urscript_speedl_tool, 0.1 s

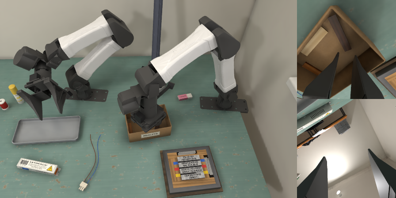R -332 668 500, 20 18 -96, 93 -33 13, 75. L 36 741 525, 1 100 -1, 70 -2 -72, 27. Camera 795, 0 76 65, 100 -1 0

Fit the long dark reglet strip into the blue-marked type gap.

speedl(in_tool([0.000, 0.000, 0.000, 0.00, 0.00, 0.00]), a=5) # right
rq_move(0) # right
speedl(in_tool([-0.001, 0.000, -0.004, -0.11, -0.05, -1.01]), a=5) # left
rq_move(163) # left
